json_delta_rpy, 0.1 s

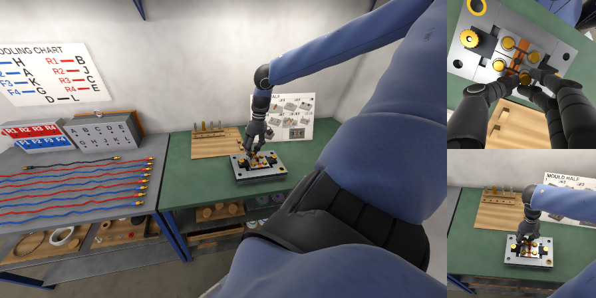R 425 -572 100, -9 14 -99, 20 97 12, 3, tips 0 -14 175, 15 22 180, -15 3 173. Base. Head -44 40. Camera 114 -68 608, 55 -52 -65, -69 -72 0

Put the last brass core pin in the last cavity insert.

{"arm": {"position": {"x": -0.1, "y": 0.4, "z": 0.3}, "grip": 0.00}}
